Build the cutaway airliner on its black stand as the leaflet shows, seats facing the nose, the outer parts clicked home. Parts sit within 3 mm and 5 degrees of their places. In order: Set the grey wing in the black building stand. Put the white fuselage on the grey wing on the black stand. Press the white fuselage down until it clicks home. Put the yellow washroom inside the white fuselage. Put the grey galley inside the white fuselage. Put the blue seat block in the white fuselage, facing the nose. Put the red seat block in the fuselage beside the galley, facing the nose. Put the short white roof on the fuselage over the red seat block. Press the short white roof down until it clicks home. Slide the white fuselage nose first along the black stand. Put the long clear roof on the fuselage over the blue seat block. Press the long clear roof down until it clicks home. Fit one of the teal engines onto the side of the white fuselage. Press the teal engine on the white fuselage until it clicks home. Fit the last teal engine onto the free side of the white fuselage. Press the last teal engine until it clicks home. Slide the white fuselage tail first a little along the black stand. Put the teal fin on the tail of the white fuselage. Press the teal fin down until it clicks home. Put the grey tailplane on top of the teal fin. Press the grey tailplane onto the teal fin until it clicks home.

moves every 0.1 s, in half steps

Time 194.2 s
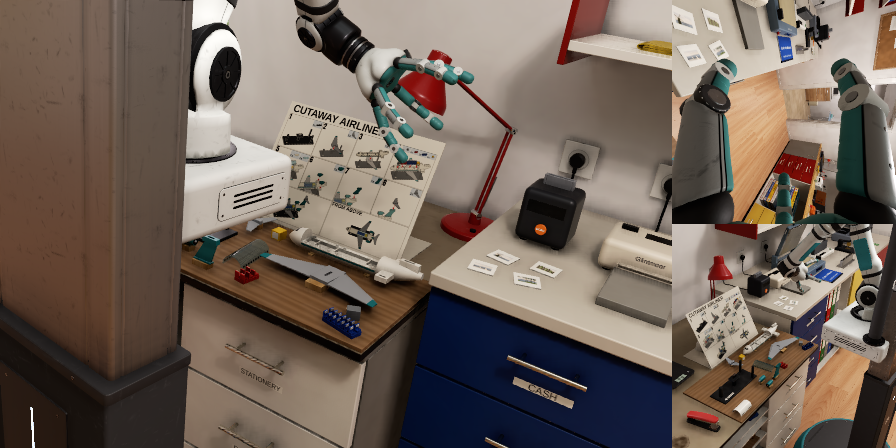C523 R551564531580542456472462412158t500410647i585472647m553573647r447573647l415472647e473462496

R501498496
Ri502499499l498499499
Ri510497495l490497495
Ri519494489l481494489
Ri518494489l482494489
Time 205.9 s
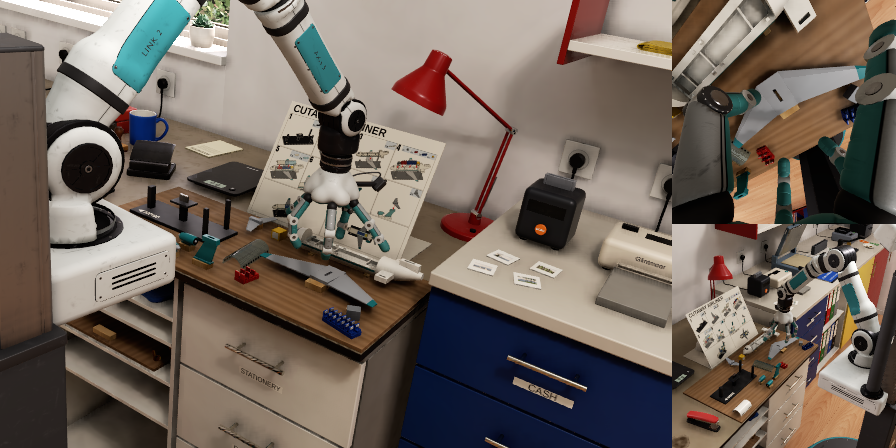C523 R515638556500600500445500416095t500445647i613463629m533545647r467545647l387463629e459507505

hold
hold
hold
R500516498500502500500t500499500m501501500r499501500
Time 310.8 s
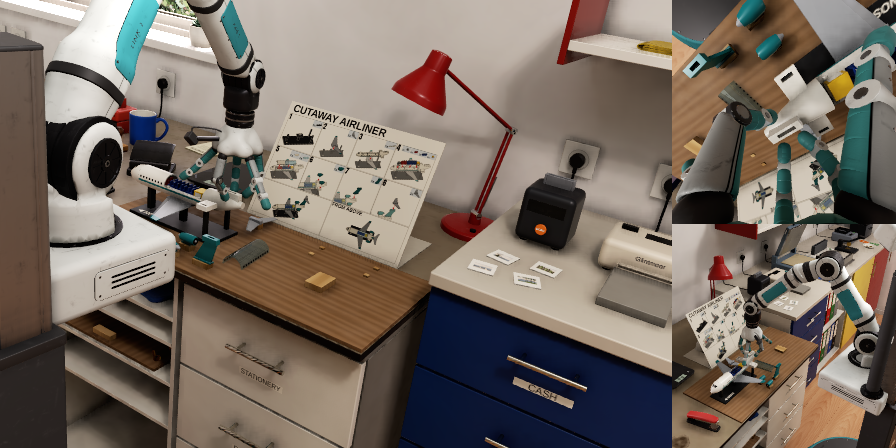C523 R465634595500600500552500585036t500474646i610464632m515521647r485521647l387463629e439508519

hold
Rt500505500m497496500r503495500
Rt500505500m497496500r503495500
Rt500505500m497496500r503495500
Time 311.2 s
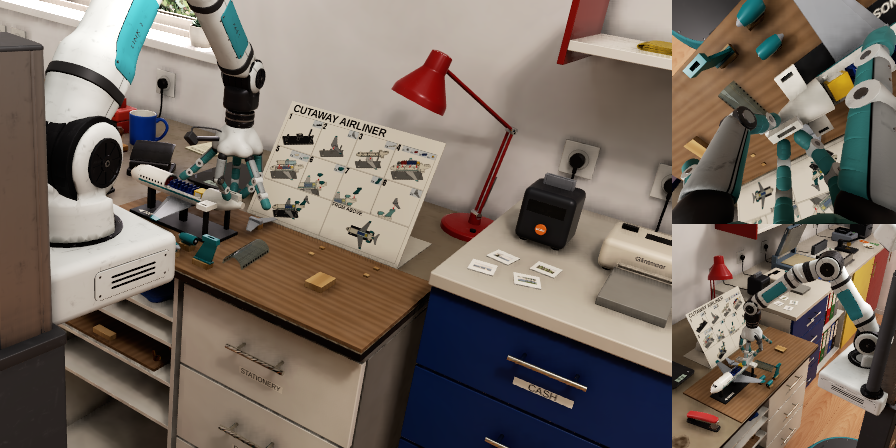C523 R465634595500600501552500585023t500480646i610465632m512516647r488515647l387463629e439508519

Rt500505500m497496499r504495499
Rt500505500m496495499r504495499
Rt500505500m497496500r504495500
Rt500505500m497496500r503496500
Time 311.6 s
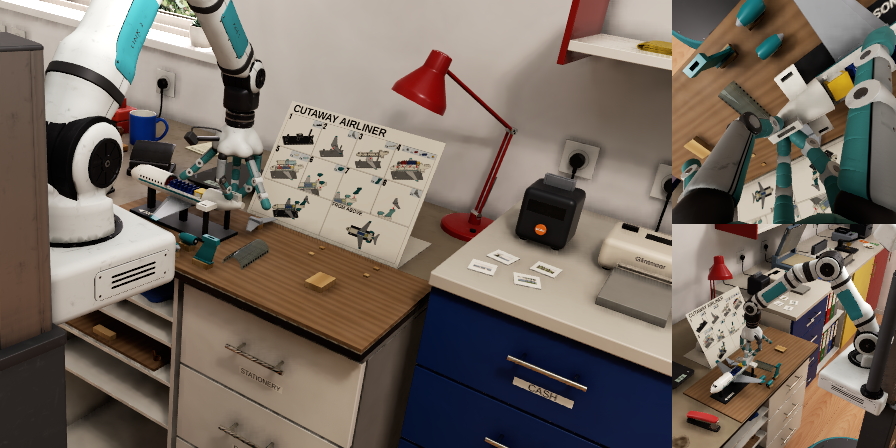C523 R465634595500600501552500585012t500486647i610465632m509512647r492511648l387463629e439508519

Rt500500499m497496500r500500499
Rt500509495i502499498m495494496r505492495l501500501
Rt500526481i500499500m486481484r515479483l503501503
Rt500538466i497501502m480471470r522469469l506502505
R498496498t500540460i494502505m478469465r523467464l508503507
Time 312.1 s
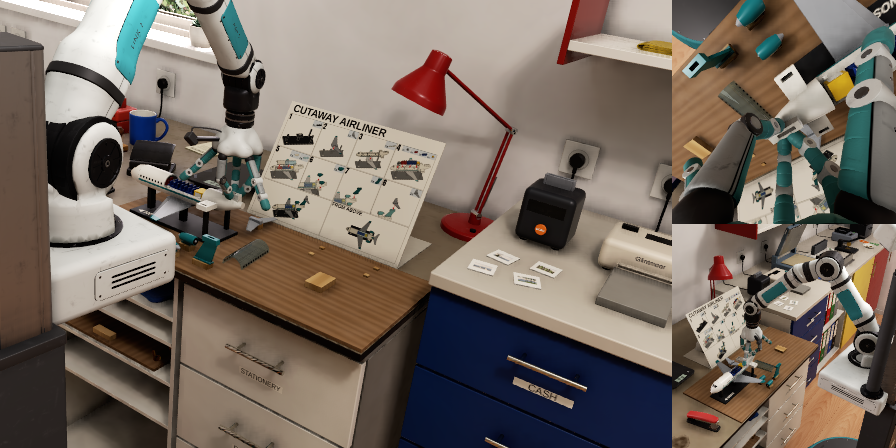C523 R465634595500600500552500585007t500488646i609464633m506510646r494510646l389464631e439508519

R487496506i493502505m479469466
R473496516t500539461i494502505l506502505
R462496522i494502504m480469467l506502505
R457496525i494502504l506502504
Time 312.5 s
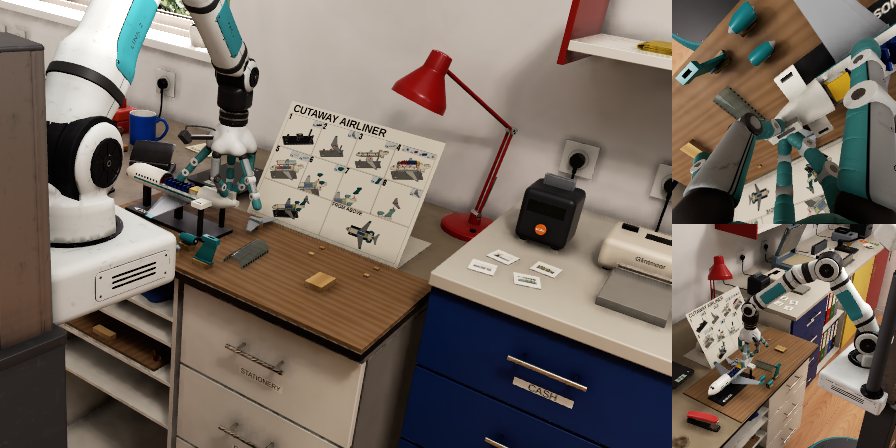C523 R460634598500600500552500585006t500489645i602467638m505510645r494509646l397467638e437508521

R455496525
R457496523i495502503m481469467r521467465
R464496520500500500500i495502503l504501502
R469496517i495502503l505502503
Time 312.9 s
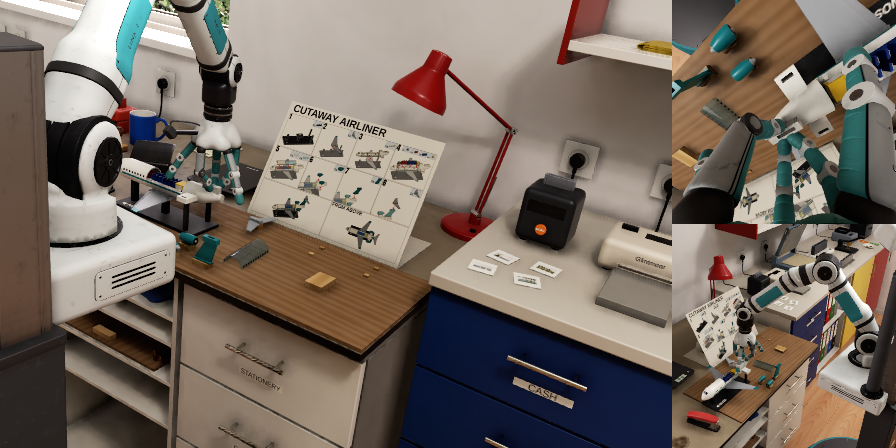C523 R452634603500600500552500585006t500489645i596469642m505510645r494509646l402468641e434510523

R480496509
R491496505t500539462i497501501l505502503
hold
hold
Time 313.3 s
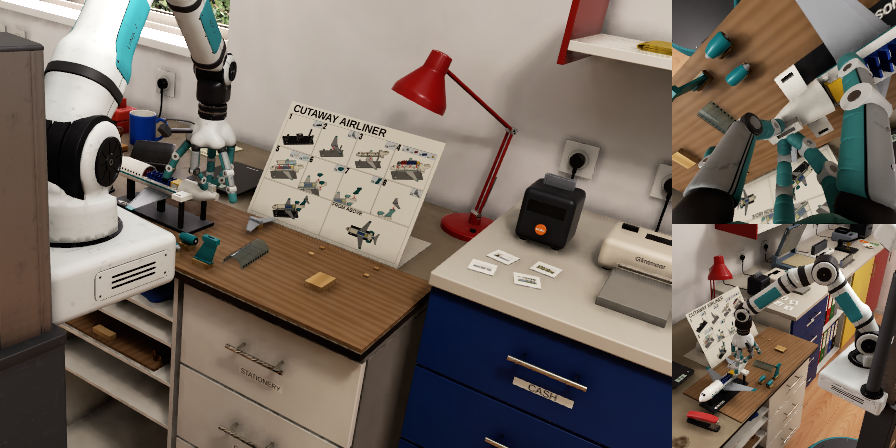C523 R449634604500600500552500585006t500488645i591471644m505509645r494509646l408470644e433510524

Rt500523484m489482486r512481485l500500499
Rt500500499i501500500m500499500r500499500l498499499
Rt500499500m500501500r500501500
R498496500m500501500
Rt500501499m500500499r501500499
Rt500500499m501500499r500500499
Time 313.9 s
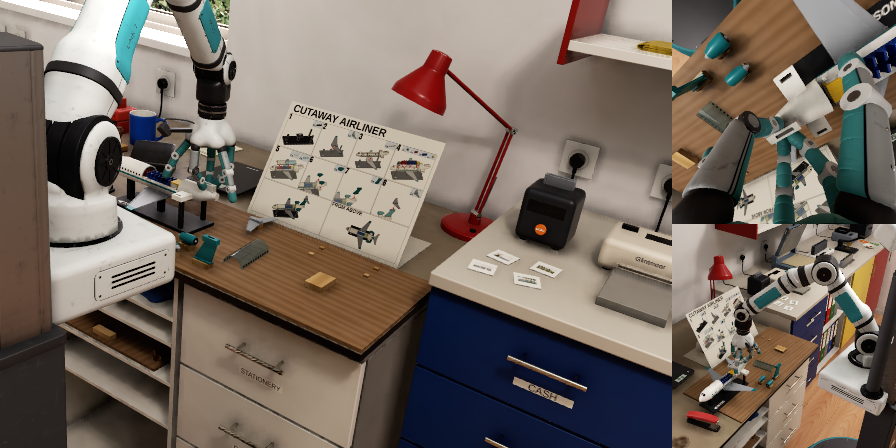C523 R449634605500600500552500585012t500485646i592470644m506512646r492511647l406470643e433510524

Rt500496499i501499499m503503499r498503499l499500499
Rt500494500i511496493m504504500r496506499l491497494
Rt500493501i513496492m505505501r495507500l488496492
Rt500497501i513496491r497504500l487496491
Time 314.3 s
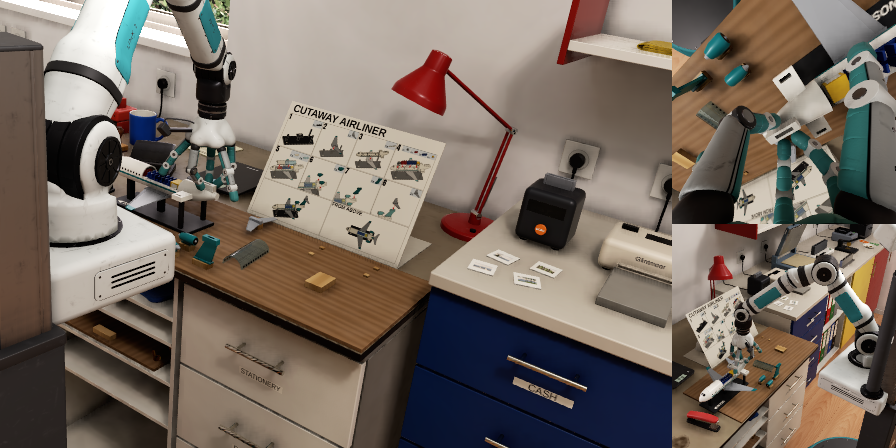C523 R449634605500600500552500585024t500479646i602467638m510515646r488516646l397467638e433510524

R500494498i511496491m502502501r499501501l489496491
R500488498i508497493
R500480498i506498495l495498495
R501472496i504499497
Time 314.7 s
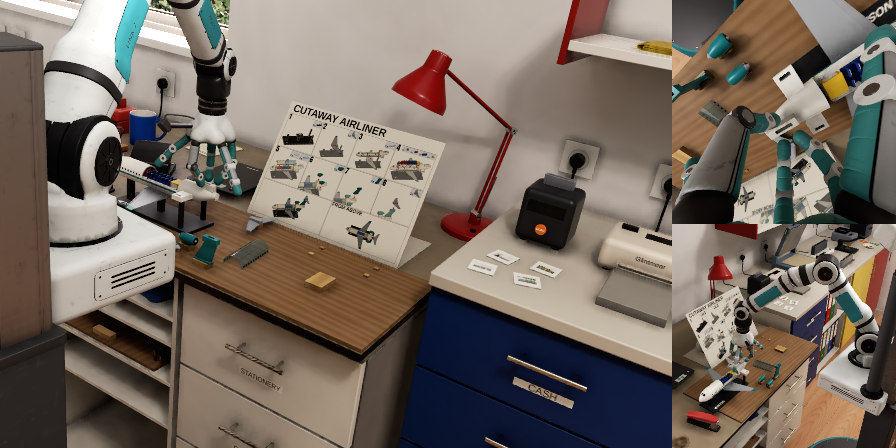C523 R449631605500600500552500585025t500479646i611464630m512517646r488517647l389464630e433509523

R508470489502494500500
R521476475504484499500l499500499
R530482467511474496500
R530488465517466493500
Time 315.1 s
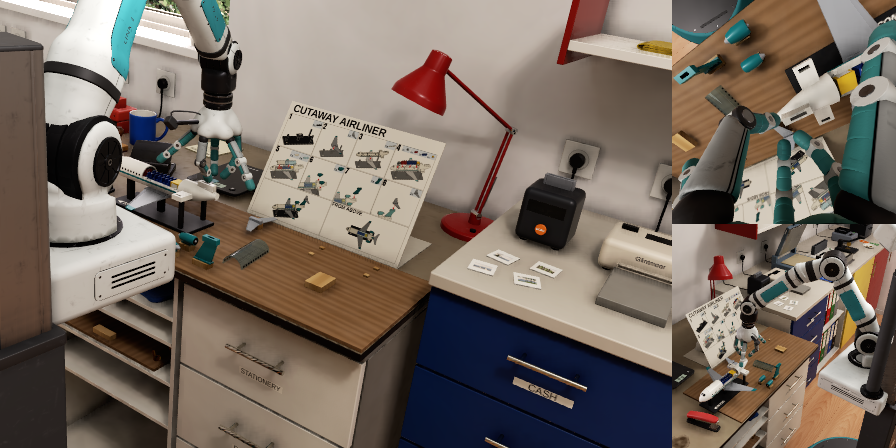C523 R454626600501600507539493592025t500479646i613463629m512517647r488517647l388464629e433505517

R528492466522464490500
R526496468525466486500
R526498468525464482500
R526498468524462480500
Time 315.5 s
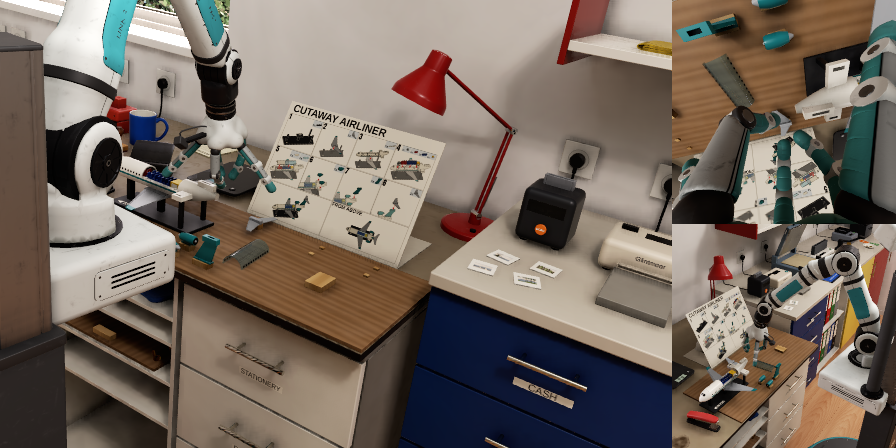C523 R460626594508596526511473596025t500479646i613463629m512517647r488517647l388464629e432499506

R528500466514456480500
R533502463504448478500
R537508462496444477500
R537514460492442476500
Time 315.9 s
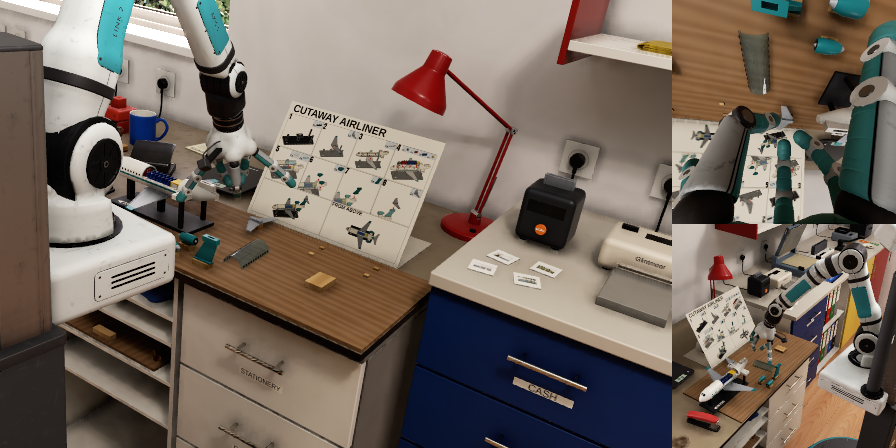C523 R467627586512594532469473591025t500479646i613463629m512517647r488517647l388464629e433497499

R532520465487444480500
R527526470482446485500
R522530477477452490500
R517530483474458498500
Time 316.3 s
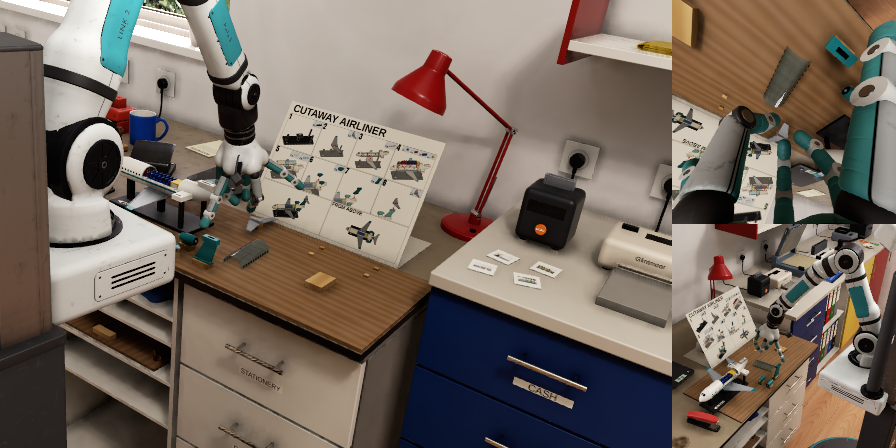C523 R473634581510597523434489575025t500479646i613463629m512517647r488517647l388464629e436498502

R514530488473462503500
R510534492472464507500
R507538493475466506500
R505540495481466505500
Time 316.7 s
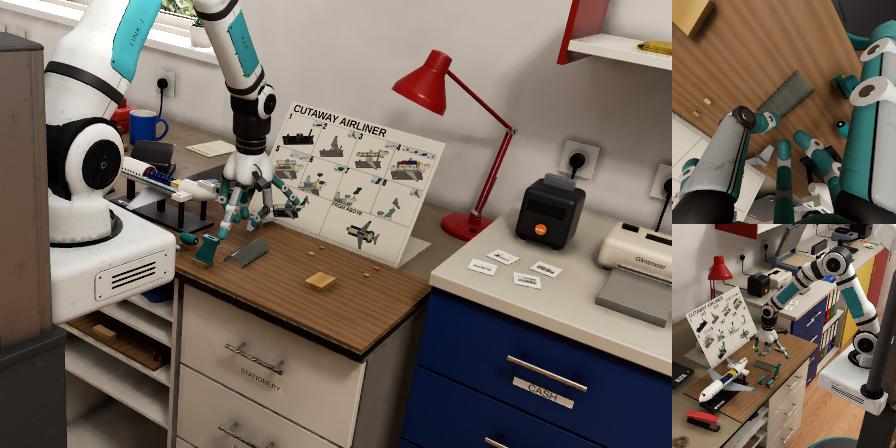C523 R474642579502600505416499555025t500479646i613463629m512517647r488517647l388464629e442504512

R503538494487472504500
R503534496493480503500
R502522498498490502500
R501510496500496500500
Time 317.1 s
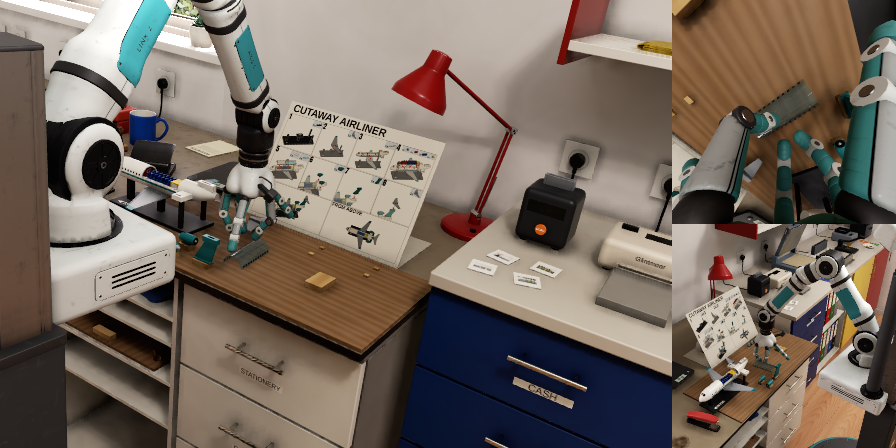C523 R475649579500600500410500544025t500479646i613463629m512517647r488517647l388464629e445509518

hold
hold
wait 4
R500500498t500496500m503503500r498503500
R500502498t500493500m505506500r496506500
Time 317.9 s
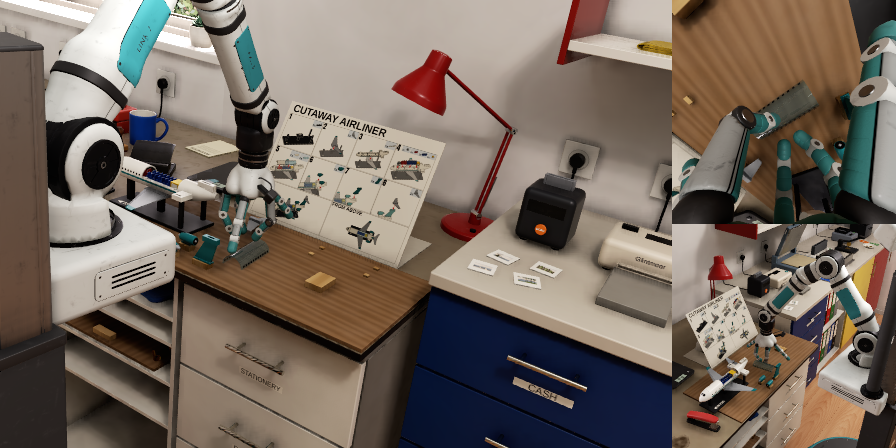C523 R475649578500600500410500543026t500479646i613463629m512517647r488517647l388464629e445509518

R500504498t500490500m506508500r494509500
R500504498t500489500m507510500r493510500
R500504498t500489500m507510500r492510500
R500504498500502500500t500489500m507509500r493509500
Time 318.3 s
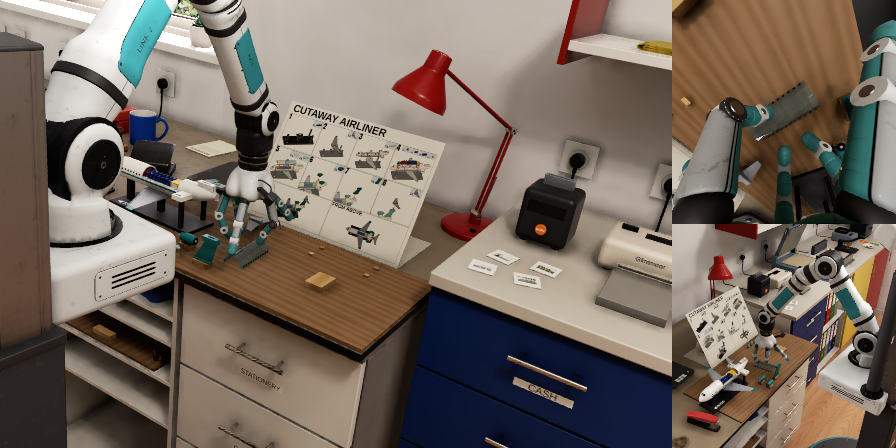C523 R475650579500600500410500543051t500466646i613463629m519527646r481527647l388464629e446510519

R500504498t500493500
R500504500
R500504500m501502500
R500504498
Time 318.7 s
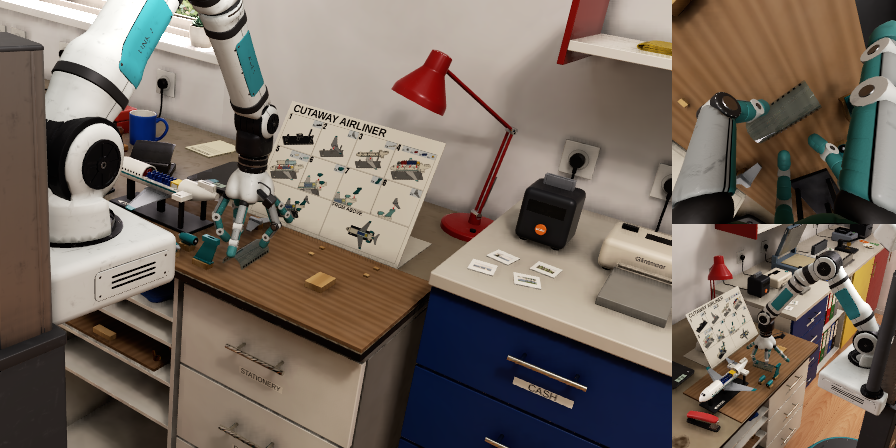C523 R475651579500600500410500544065t500459646i613463629m524533646r476533647l388464629e446510520

R501504496
R501506496
R500518498
R500530498
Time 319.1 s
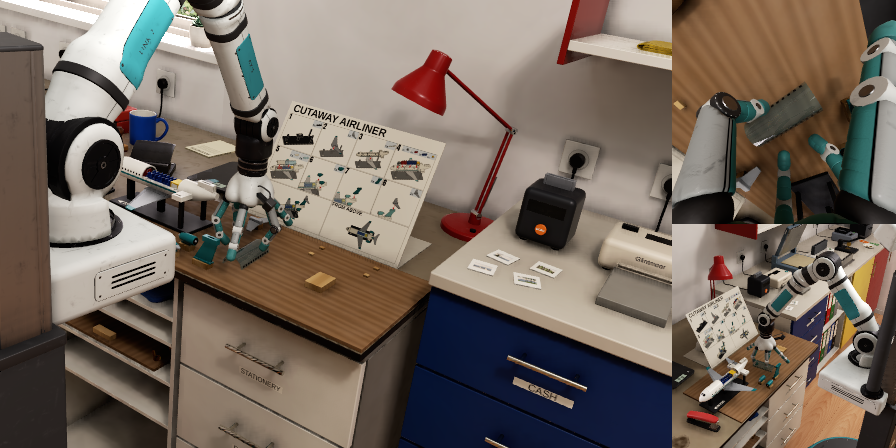C523 R475654579500600500410500544066t500459646i613463629m524533646r476533647l388464629e447512521

R500532498
R500524498
R500516498
R500508498
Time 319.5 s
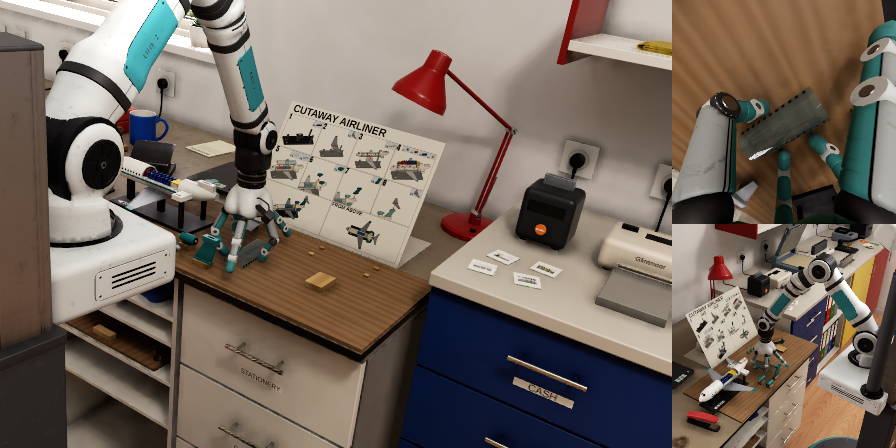C523 R475660579500600500410500544066t500459646i613463629m524533646r476533647l388464629e448515524

R500504498
hold
hold
Rt500503500m498498500r502498500
Rt500504500m497497500r502497500
